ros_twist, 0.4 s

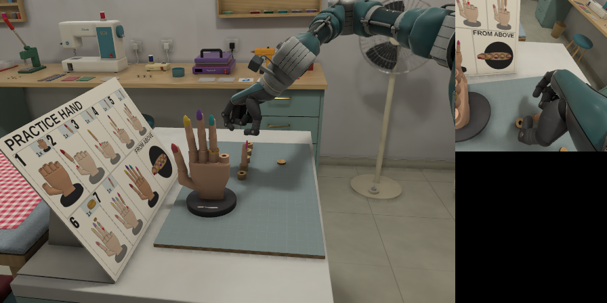R 524 -169 954, 17 24 -95, 80 -60 -1, 22, tips 17 21 106, 17 73 107, 6 43 74, -10 40 66, -21 39 59. Base. Camera 417 657 1290, 15 -90 -42, -99 -15 -3

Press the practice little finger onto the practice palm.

twist: {linear: {x: -0.011, y: -0.128, z: -0.061}, angular: {x: -0.15, y: 0.05, z: 0.60}}
gripper: {position: 0.022}
thumb: {thumb_x: 0.000, thumb_y: 0.000, thumb_z: 0.000}
index: {index_x: 0.000, index_y: 0.000, index_z: 0.000}
middle: {middle_x: 0.000, middle_y: 0.000, middle_z: 0.000}
ring: {ring_x: 0.000, ring_y: 0.000, ring_z: 0.000}
little: {little_x: 0.000, little_y: 0.000, little_z: 0.000}
cmd_vel: {linear: {x: 0.000, y: 0.000}, angular: {z: 0.000}}
